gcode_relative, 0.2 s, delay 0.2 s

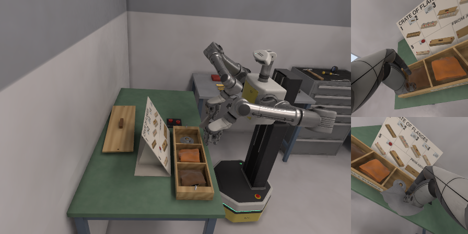R 437 210 197, 0 0 -100, 100 -6 0, 0, tips 17 40 135, 18 56 136, 7 49 68, -11 47 60. L 503 478 212, 0 0 -100, -98 -18 0, 14, tips 15 -29 134, 16 -72 135, 7 -47 80, -11 -43 71. Base. Camera 815 1331 866, -12 -85 -51, -99 10 7

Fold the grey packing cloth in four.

T1 G91 G1 X-8.0 Y2.4 Z-10.4
T2 G91 G1 X0.0 Y0.0 Z0.0 A0.0 B0.0 C0.0 S14.1
